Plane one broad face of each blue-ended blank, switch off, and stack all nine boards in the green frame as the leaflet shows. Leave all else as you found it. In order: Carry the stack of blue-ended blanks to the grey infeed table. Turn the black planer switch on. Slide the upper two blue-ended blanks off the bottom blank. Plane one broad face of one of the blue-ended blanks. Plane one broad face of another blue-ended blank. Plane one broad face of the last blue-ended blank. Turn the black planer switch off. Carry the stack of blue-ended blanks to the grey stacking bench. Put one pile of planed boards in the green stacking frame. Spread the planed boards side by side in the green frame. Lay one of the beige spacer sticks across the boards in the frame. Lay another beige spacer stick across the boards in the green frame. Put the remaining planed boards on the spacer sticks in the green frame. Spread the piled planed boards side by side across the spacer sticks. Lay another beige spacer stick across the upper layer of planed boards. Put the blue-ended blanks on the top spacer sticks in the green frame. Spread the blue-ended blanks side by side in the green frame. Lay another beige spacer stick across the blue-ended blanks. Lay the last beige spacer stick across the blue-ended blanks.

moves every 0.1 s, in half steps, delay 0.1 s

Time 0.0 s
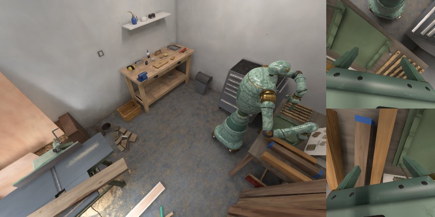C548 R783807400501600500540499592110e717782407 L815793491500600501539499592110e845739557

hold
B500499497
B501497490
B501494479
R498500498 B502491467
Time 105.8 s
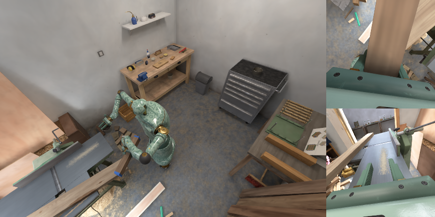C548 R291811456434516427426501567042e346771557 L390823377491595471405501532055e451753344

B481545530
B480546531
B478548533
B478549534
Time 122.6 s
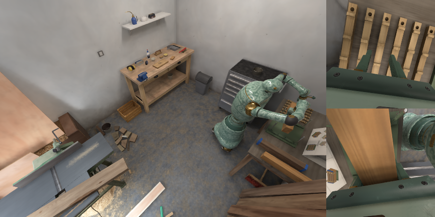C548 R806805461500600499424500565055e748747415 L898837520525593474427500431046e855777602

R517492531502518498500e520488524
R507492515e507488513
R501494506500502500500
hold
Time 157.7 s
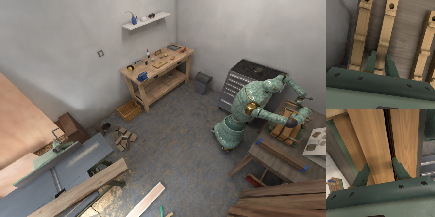C548 R821826454501600500431501573059e758761418 L907852530525593473427500432023e855779603

hold
R500500500500500500460
R500500500500500500460
R498498500500500500460
R498498500498500500490
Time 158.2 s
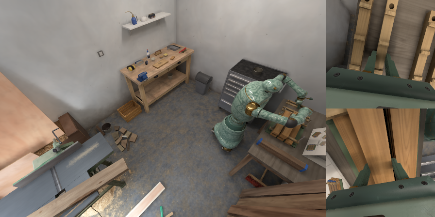C548 R821826454501600500431501573054e758761418 L907852530525593473427500432023e855779603

R500498500498500500490
R505490494500500500490
R517484483
R539484459
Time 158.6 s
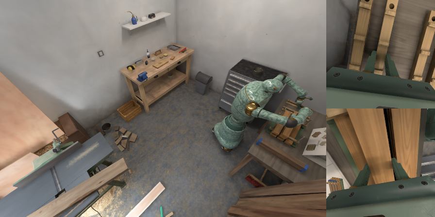C548 R822825453501600500431500573055e758761418 L907852530525593473427500432023e855779603

R555492441
R550508446
R533520463
R517528483
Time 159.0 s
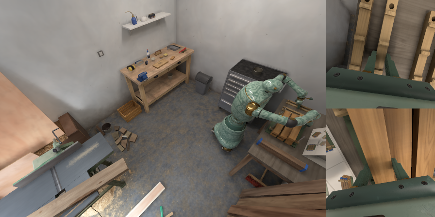C548 R832826442500600500431500573055e762766421 L907852530525593473427500432023e855779603

R506530495
R500524500
R498514502
hold
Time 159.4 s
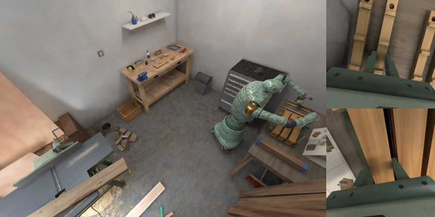C548 R833831441501600500432501573055e763769422 L907852530525593473427500432023e855779603

R498500502500500500500
hold
hold
R498498500500500500510 L498478500
R498498500500500500504 L494456497
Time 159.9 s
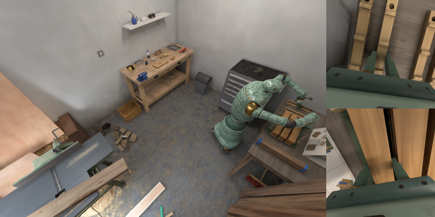C548 R833832441501600500432501573055e763769422 L907852530524593473427500432023e855779603

L479434484
R498496500 L461422467
R498478500 L446418456
R496454498500498500500 L437422449
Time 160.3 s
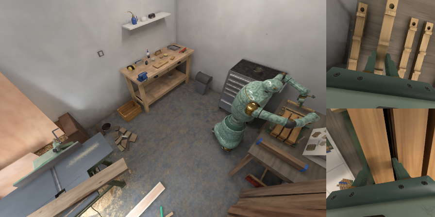C548 R833831441501600500432500573059e763769422 L902838525525593473427500432023e854778604

R481428494500492500500 L433424448
R465412485500484500500 L433424446
R448406476500476500500 L433426446500500500500
R435410471500470500516 L433426444e526478458
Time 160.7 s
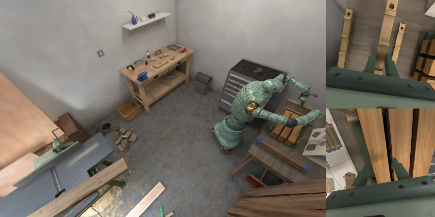C548 R827814439501600500424501565059e757759417 L887821513525593473427500432023e857776599

R427426468500466500500 L433428444e530472447
R423448469500464500500 L433430444e529468441
R423474467500462502500 L428444438e530468431
R425486466500460502500 L424456432
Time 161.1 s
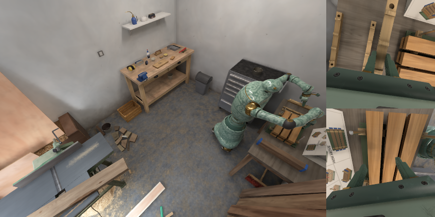C548 R814803433502600500412502548075e746754411 L875808503525593473427500432023e862771591

R421496467500458502500 L418474429
R417500465500458502500 L417486425
R415504465500458502500 L417498425
R415508463500458502500 L417502423
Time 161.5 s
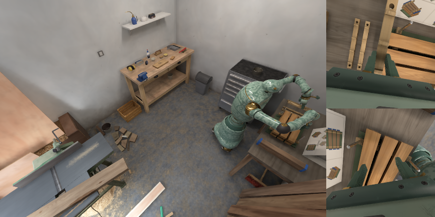C548 R795802425501600500401501516075e727758400 L856804485525593474427501431023e868762568

R417512463500458502500 L417502425
R417518465500458502500 L417502425
R415528465500458502500 L417502425
R415536465500460500500 L415502425
